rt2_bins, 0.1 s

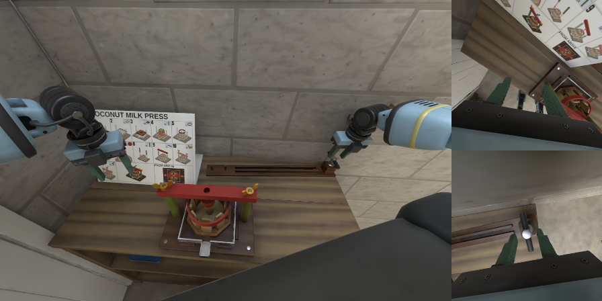R 484 -591 108, 14 -4 -99, -28 -96 0, 40. L 521 195 229, 0 0 -100, 8 -100 0, 64. Base. Head -16 45. Camera 145 -22 617, 68 -19 -71, -27 -96 0

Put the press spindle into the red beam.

0 129 128 127 128 128 128 163 128 128 128 128 128 128 107 128 128 128 128 128
